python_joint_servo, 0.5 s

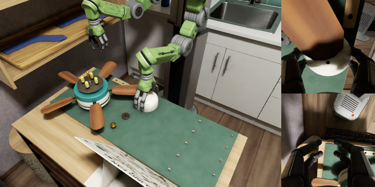R joints -6 -24 85 56 108 161 -2, 462 -155 138, 0 0 -100, -45 89 0, 31, tips 18 -24 146, 18 23 146, -18 23 146, -18 -23 146. L joints 14 -17 53 76 122 145 126, 445 290 37, 0 0 -100, -95 -32 0, 108, tips 19 62 147, 18 -62 147, -18 -62 147, -18 61 147. Torso joints 740. Base. Camera 888 878 786, -41 -59 -69, -81 59 -3
right.servo_j([-0.109, -0.420, 1.486, 0.980, 1.890, 2.814, -0.039])
right.gripper.move(0.031)
right.move_thumb(0.018, -0.024, 0.146)
right.move_index(0.018, 0.023, 0.146)
right.move_middle(-0.018, 0.023, 0.146)
right.move_ring(-0.018, -0.023, 0.146)
left.servo_j([0.247, -0.300, 0.924, 1.327, 2.125, 2.538, 2.204])
left.gripper.move(0.108)
left.move_thumb(0.019, 0.062, 0.147)
left.move_index(0.018, -0.062, 0.147)
left.move_middle(-0.018, -0.062, 0.147)
left.move_ring(-0.018, 0.061, 0.147)
torso.move(0.740)
base.move(0.000, 0.000, 0.000)

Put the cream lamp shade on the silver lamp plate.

left.servo_j([0.334, -0.237, 0.928, 1.261, 2.125, 2.537, 2.118])
left.gripper.move(0.093)
left.move_thumb(0.019, 0.050, 0.149)
left.move_index(0.018, -0.043, 0.149)
left.move_middle(-0.018, -0.042, 0.149)
left.move_ring(-0.018, 0.040, 0.148)
